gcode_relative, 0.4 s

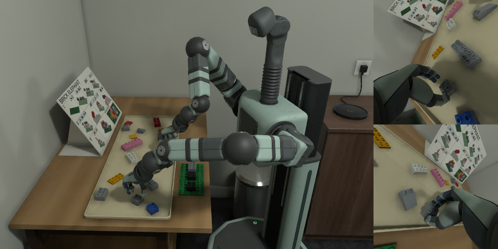R 399 -173 836, -1 0 -100, 58 -81 -1, 26, tips 13 20 104, 20 59 105, 5 59 105, -8 34 52. L 578 69 825, 0 0 -100, -61 79 0, 42, tips 13 -12 105, 20 -67 106, 5 -67 106, -8 -34 55. Base. Camera 674 980 1586, -26 -84 -48, -96 29 0

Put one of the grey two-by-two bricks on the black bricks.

T1 G91 G1 X-29.4 Y103.3 Z5.6 A-0.2 B0.0 C21.2 S10.9
T1 M100 (thumb) 0.0 0.1 -1.1
T1 M100 (ring) 0.0 0.1 -3.2
T2 G91 G1 X0.0 Y0.5 Z-0.1 A0.0 B0.0 C0.0 S41.7
